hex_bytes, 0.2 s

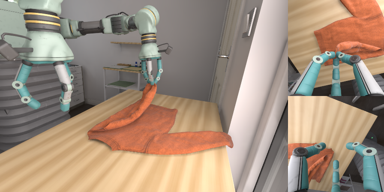R -201 129 321, 0 100 0, -81 0 58, 61, tips 0 -39 146, 33 19 146, -33 19 146. L 41 133 599, 15 99 -7, -20 -4 -98, 1, tips 0 7 147, 6 -6 148, -9 -5 147. Base. Camera 1050, 1 32 95, 100 -5 0

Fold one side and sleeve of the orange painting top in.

8008008008008008009278008008008008008008008008007E979C88C80C7CE88BB64800800800800800800800800800800800800
